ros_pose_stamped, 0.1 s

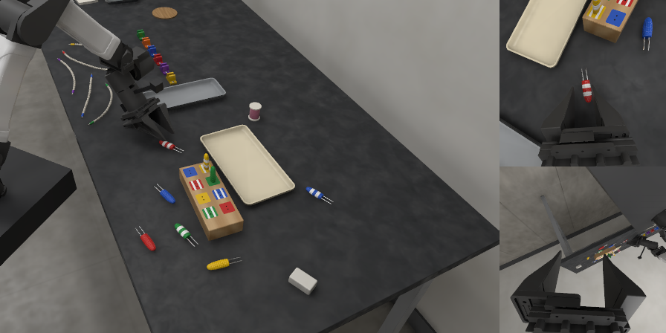R 250 -87 129, 21 69 -69, -57 66 49, 75. L 273 657 39, 59 -6 -80, -18 -98 -6, 32. Camera 750 -98 780, -22 69 -69, 92 38 8
right_pose: {position: {x: 0.2505, y: -0.0872, z: 0.1293}, orientation: {x: -0.245, y: 0.887, z: 0.332, w: 0.210}}
right_gripper: {position: 0.0750}
left_pose: {position: {x: 0.2731, y: 0.6570, z: 0.0390}, orientation: {x: -0.945, y: 0.094, z: -0.312, w: 0.002}}
left_gripper: {position: 0.0320}

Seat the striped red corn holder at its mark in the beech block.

right_pose: {position: {x: 0.2504, y: -0.0871, z: 0.1293}, orientation: {x: -0.245, y: 0.886, z: 0.332, w: 0.210}}
left_pose: {position: {x: 0.2689, y: 0.6526, z: 0.0355}, orientation: {x: -0.945, y: 0.059, z: -0.321, w: -0.016}}
